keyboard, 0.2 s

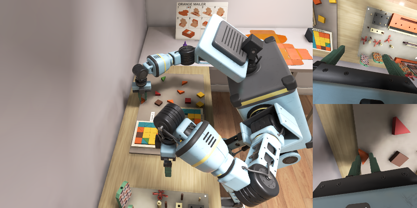R -128 992 1052, 0 100 0, 100 0 6, 24. L 15 707 439, 0 100 0, -11 0 -99, 110. Base. Camera 1831, -3 70 71, 100 4 0

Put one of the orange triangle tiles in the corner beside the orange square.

R> d3 r5 s3 e1 x8
